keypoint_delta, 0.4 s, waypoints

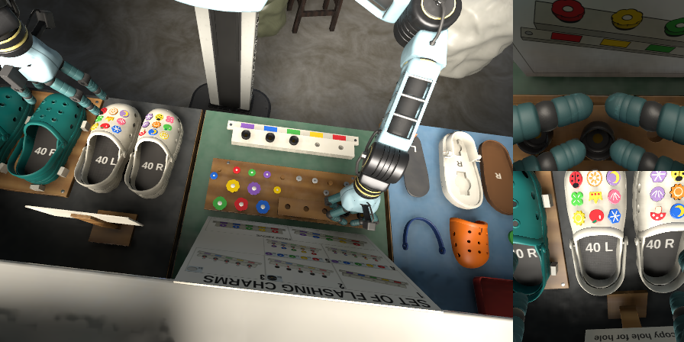R -353 470 328, 0 100 0, 99 0 -15, 112, tips 19 -66 131, 19 66 131, -19 66 131, -19 -66 131. L 273 670 124, -3 94 -33, -99 1 11, 6, tips 19 11 108, 19 -11 107, -19 -16 109, -19 16 109. Base. Camera 710, 6 93 35, 100 -6 0

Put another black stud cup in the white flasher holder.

R500500501500499499500499499 L463477642504501499495501500t500500500i500500500m500504498r500496498 B500500500
